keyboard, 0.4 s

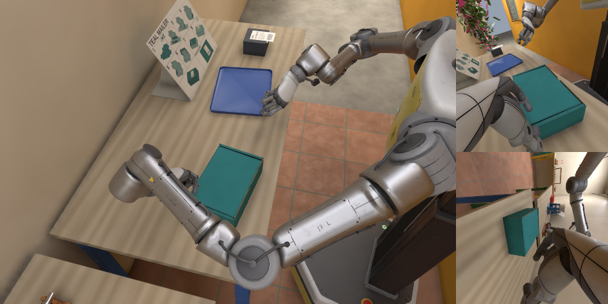R 98 795 835, -74 64 18, -23 0 -97, 29, tips 15 19 122, 16 82 123, 7 47 80, -11 43 71. L -133 828 484, 31 94 -14, -41 0 -91, 17, tips 16 -27 122, 18 -74 123, 7 -47 80, -11 -43 71. Base. Camera 957, -2 78 62, 100 3 0

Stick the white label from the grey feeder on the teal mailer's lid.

L> a1 s13 e1 B 10 -20 0.8
